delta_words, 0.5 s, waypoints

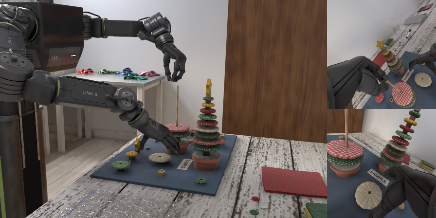R -9 347 996, 5 94 33, 99 -1 -13, 81, tips 12 -16 101, 17 94 101, 4 95 102, -10 95 99, -24 93 82. L 31 145 1127, -5 99 -11, -79 3 62, 7, tips 13 -28 104, 20 -45 105, 6 -50 106, -8 -35 51, -18 -33 46. Base. Camera 409, 0 22 98, 100 -1 0

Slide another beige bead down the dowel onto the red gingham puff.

R right 0t501501499m500500500l500499500 L right 17 down 6 near 13 tipaway 0 close 7t499494498i500500500m500505498r500500500l500500501 B500500500
